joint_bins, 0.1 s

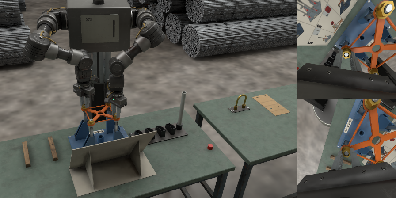R joints 92 14 -116 122 -67 -11 57, 384 -118 241, 0 0 -100, 67 75 -1, 23. L joints 100 -2 -129 93 -51 8 -50, 496 41 240, 0 0 -100, -81 -59 0, 23. Torso joints 916. Base. Camera 1871 -168 1230, -81 23 -54, 23 97 7

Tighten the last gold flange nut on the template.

127 129 130 128 126 127 173 1 128 128 128 128 128 128 82 0 128 128 128 128
